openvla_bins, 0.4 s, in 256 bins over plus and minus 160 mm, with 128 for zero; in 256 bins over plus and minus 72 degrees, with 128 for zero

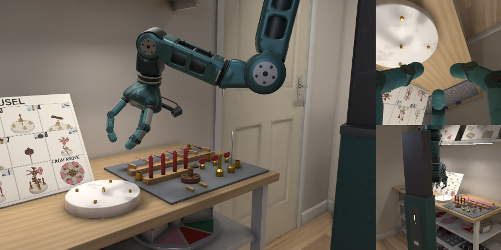R -153 39 796, -38 91 -18, -22 -27 -94, 39, tips 0 -30 152, 23 13 152, -23 13 152. Base. Camera 1162, 0 -98 -18

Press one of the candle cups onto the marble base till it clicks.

131 121 192 152 81 115 59 128 131 128 128 128 128 128 128 128 128 128 128
